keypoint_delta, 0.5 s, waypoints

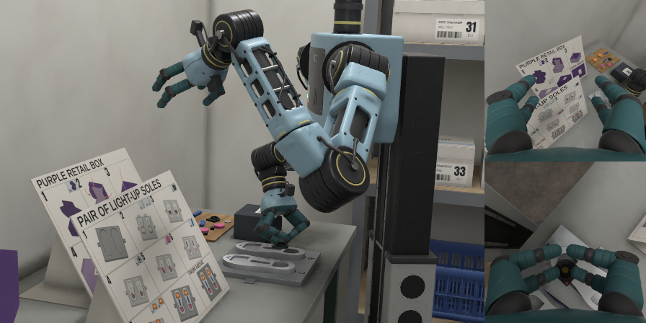R 118 510 1581, 19 86 -47, -92 0 -38, 4, tips 19 -12 107, 19 9 107, -19 15 109, -19 -15 109. L -112 138 1376, -48 57 67, 81 0 58, 85, tips 19 51 131, 19 -51 131, -19 -51 131, -19 51 131. Base. Camera 592, 1 19 98, 100 -3 0

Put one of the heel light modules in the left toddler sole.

R502538494498499500507499503t500500500i500500500m500496497r500505497 L500500500504500503497500498t500500500i500500500m500500500r500500500 B500500500
